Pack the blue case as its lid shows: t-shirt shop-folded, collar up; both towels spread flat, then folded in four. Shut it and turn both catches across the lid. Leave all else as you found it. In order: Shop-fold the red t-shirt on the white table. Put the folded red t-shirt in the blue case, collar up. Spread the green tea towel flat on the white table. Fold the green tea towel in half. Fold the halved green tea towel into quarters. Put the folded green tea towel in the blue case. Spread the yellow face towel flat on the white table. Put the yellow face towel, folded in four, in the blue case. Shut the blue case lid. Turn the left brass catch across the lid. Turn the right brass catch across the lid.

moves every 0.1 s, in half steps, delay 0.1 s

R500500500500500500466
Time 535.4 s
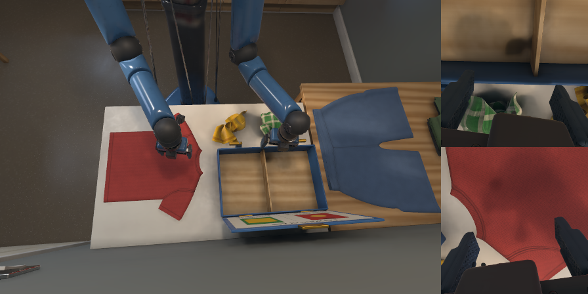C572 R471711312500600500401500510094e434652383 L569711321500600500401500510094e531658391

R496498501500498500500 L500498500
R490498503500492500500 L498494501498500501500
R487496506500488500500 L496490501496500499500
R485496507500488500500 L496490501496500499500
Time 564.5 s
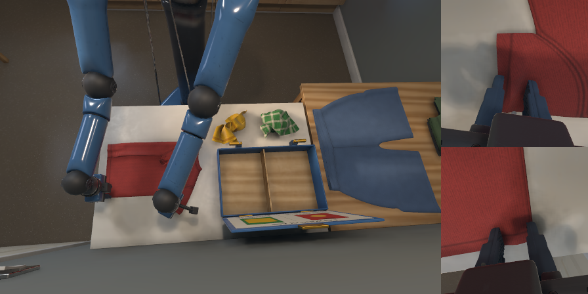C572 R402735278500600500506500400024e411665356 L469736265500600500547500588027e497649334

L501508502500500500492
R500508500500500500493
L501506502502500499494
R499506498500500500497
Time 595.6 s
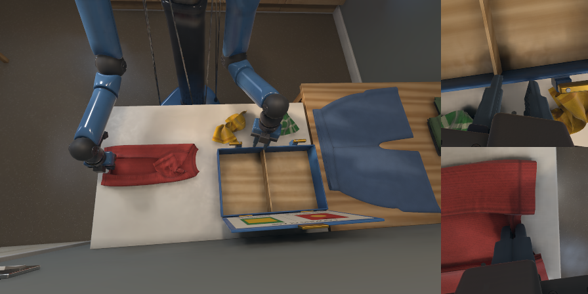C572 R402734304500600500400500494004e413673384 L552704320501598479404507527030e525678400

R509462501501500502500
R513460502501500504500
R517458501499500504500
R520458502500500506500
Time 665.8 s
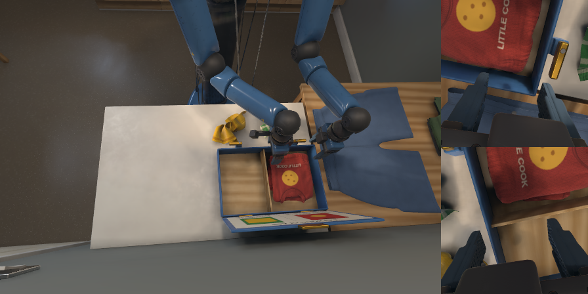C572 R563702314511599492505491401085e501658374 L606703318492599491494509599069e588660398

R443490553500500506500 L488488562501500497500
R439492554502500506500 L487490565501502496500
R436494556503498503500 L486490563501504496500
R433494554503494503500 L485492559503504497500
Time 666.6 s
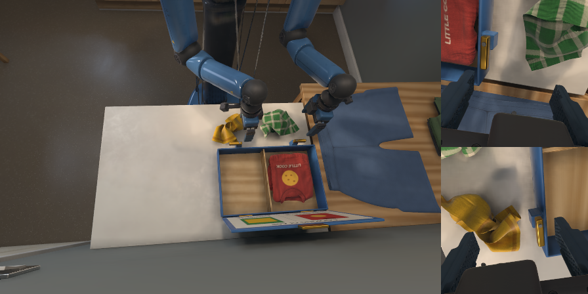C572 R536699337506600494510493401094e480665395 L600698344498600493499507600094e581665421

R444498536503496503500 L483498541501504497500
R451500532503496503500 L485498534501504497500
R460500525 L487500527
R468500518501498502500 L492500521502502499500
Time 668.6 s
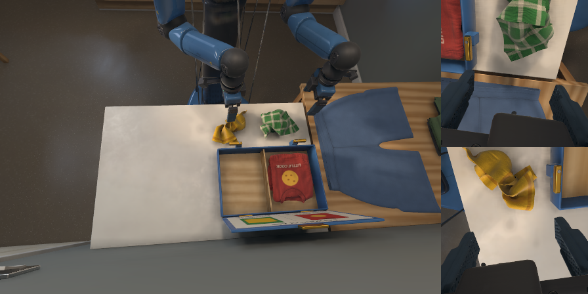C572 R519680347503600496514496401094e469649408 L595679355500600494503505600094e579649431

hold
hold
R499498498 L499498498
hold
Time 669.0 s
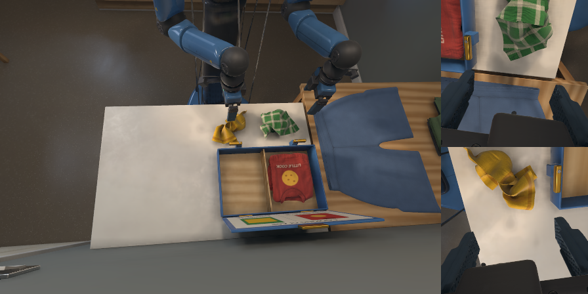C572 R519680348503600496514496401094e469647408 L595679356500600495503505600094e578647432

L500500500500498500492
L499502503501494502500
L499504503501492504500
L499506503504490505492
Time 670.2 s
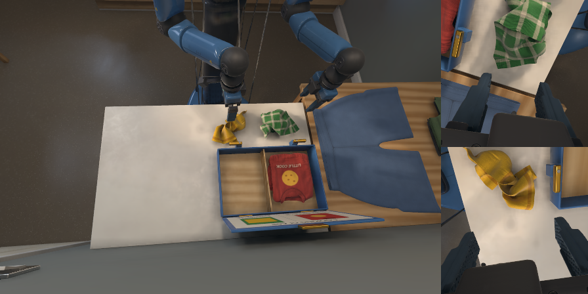C572 R519680348503600496514496401094e469647408 L595684357488599499476498597055e578647431

L497514503504476511500
L497516503504476511492
L497516505505476511500
L497516505506474513497
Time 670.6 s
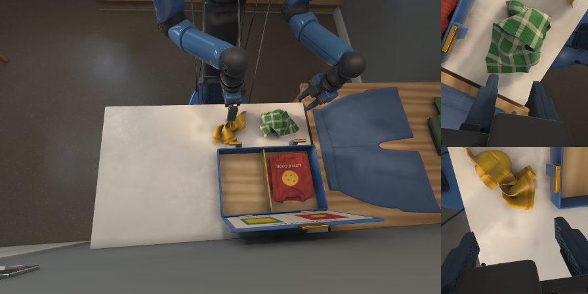C572 R519680348503600496514496401094e469647408 L594688358479598499459492591039e578647431

L497516503506472513500
L497518503506472513500
L497518503504472513500
L497518503505472515500
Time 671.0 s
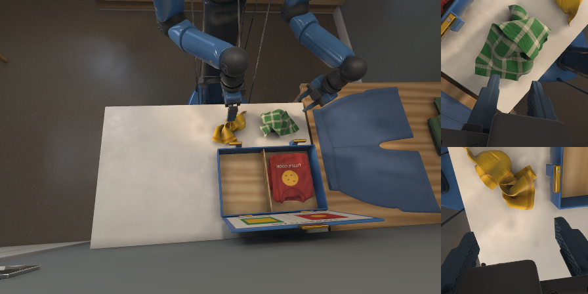C572 R519680348503600496514496401094e469647408 L593691358470595498442483580036e578647431

L495518506507472515500
L497518503506472513500
L497520503509472514500
L495518506512476517500
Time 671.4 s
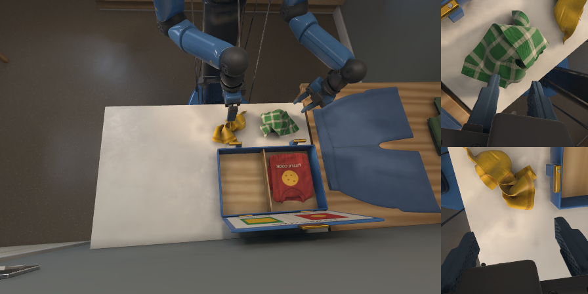C572 R519680348503600496514496401094e469647408 L592696359460592495429473565036e577647432

L494518506514478519500
L493518504516478518500
L493518504515478516500
L491516505515480516500
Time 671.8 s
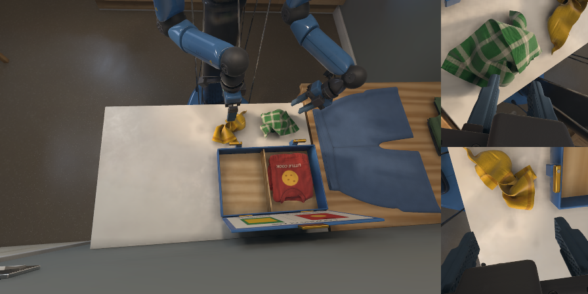C572 R519680348503600496514496401094e469647408 L591700360449586497424456547036e578647430

L491516505514480517500
L491516505514480517500
L491514505514482517500
L490514503513482515500
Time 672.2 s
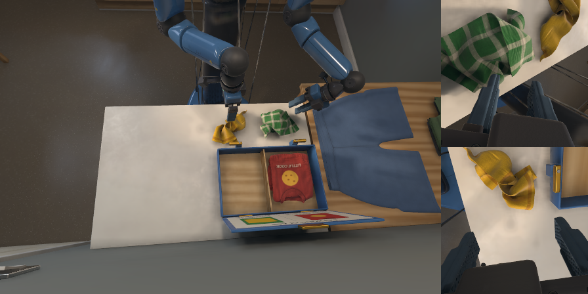C572 R519680348503600496514496401094e469647408 L589704361439579498424442530036e579647428

L490514503512482513500
L490514503512484513500
L492512502510484513500
L492512502510484513500
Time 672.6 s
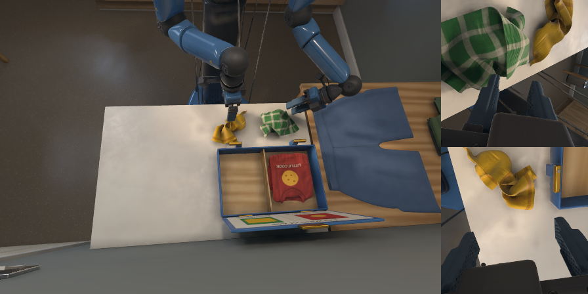C572 R519680348503600496514496401094e469647408 L587707362431572496428432514036e580647426

L492512502510486512500
L494510500509488510500
L494508500507490508500
L494508502507490508500
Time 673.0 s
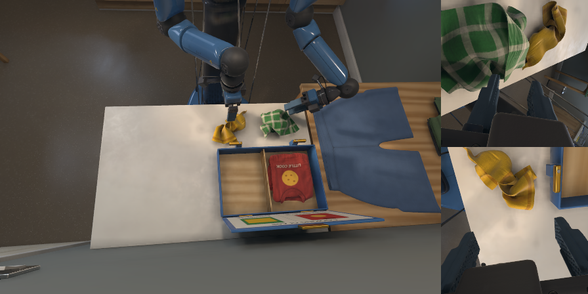C572 R519680348503600496514496401094e469647408 L585709362425566494434425502036e581647425

L494508502507490508500
L496506501506492506500
L496504501504494505500
hold
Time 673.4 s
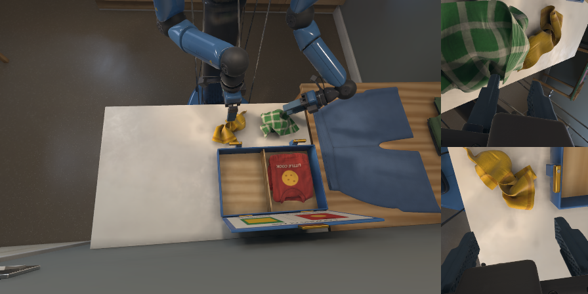C572 R519680348503600496514496401094e469647408 L584711362422562492438422494036e582647425

hold
hold
L496510499500500500492
L489520499
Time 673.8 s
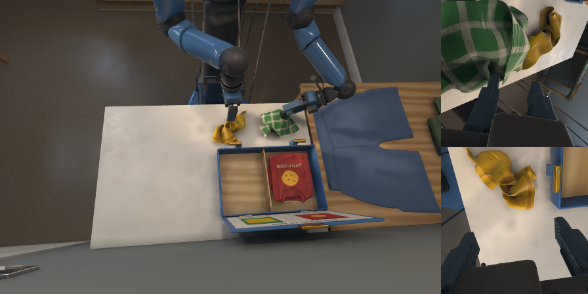C572 R519680348503600496514496401094e469647408 L584711362422562491439421493036e582647425

L485526498
L479530498
L474532498
L472528498
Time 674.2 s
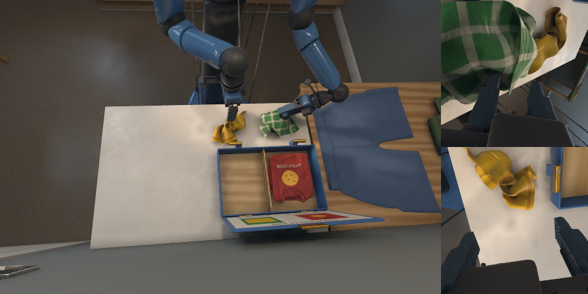C572 R519680348503600496514496401094e469647408 L580718362422561491439421493036e582647424

L474522498
L479514498
L487506500
hold
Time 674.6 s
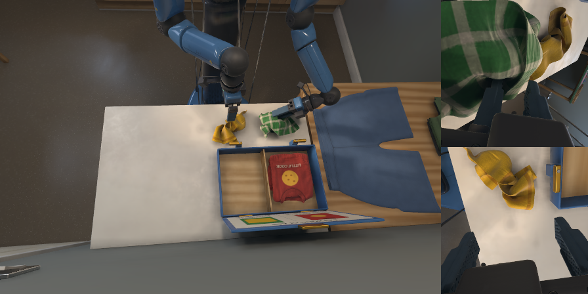C572 R519680348503600496514496401094e469647408 L575722362422562491439421493028e582647424

L500500500
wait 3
L500500500500500500472
hold
hold
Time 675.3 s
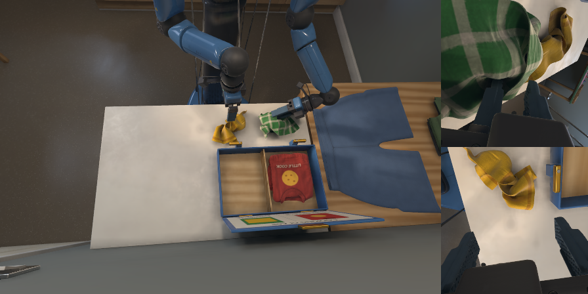C572 R519680348503600496514496401094e469647408 L575722362422562491439421493027e581647424

hold
hold
hold
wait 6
R497498499499500498492 L499486496501498497500
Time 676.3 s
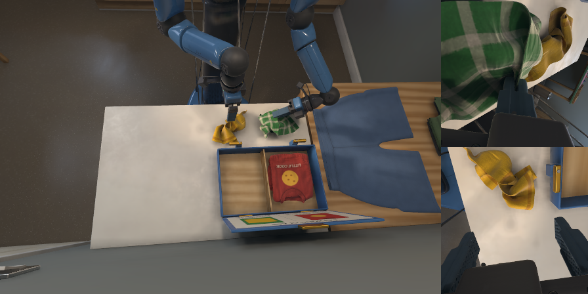C572 R519680348503600496514496401094e469647408 L575722362422561491439421493003e581647424

R494498495499500496500 L500472492
R492498494499500496500 L501464491499496498500
R491498492499500496500 L501460489499494498500
R489498491498502494492 L500452487501494497500
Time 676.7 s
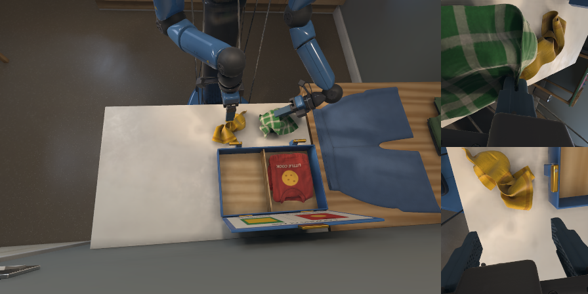C572 R518680346506600496514495401086e469647409 L575716360423563489438422491003e580647426

R489498491496502493500 L500446485501494497500
R486496490496500493492 L500442485501492496500
R486496488498500492500 L500438485501492496500
R485496486498502492492 L501432483499492496500
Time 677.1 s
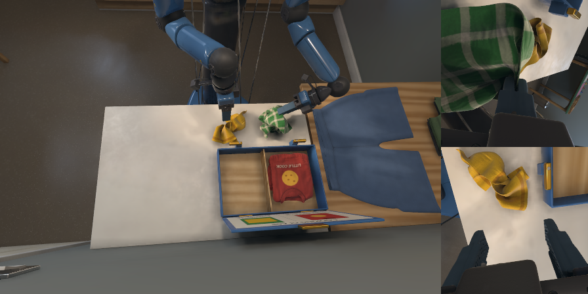C572 R515679344511599493513492401070e468646412 L575704357426566486435425487003e577647430

R485496486495502491500 L500426481499492498500
R483496484495502491492 L498422480499490503500
R483496484495502491500 L496418480498488507500
R483496484495502491492 L493414479499488509500
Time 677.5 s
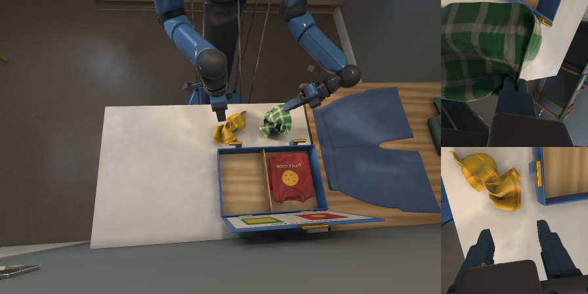C572 R512678341518598490511488401054e468646414 L575687353427566480436425483003e576647432

R481496485497502490500 L491410478497488509500
R480496483496502489494 L487408477497488509500
R480496483495500489500 L485406478497488509500
R479496481495500489500 L483404478495486510500
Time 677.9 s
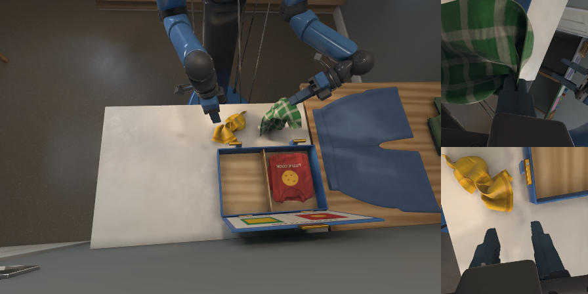C572 R508677337526596487509485402040e470646417 L573667348426561472443421479003e577647432

R479494481495502489500 L483406478495486512500
R482494483495502491500 L483406478497488511500
R482496483495502491500 L483408478497490509500
R481496481496502489500 L481408481495494510500
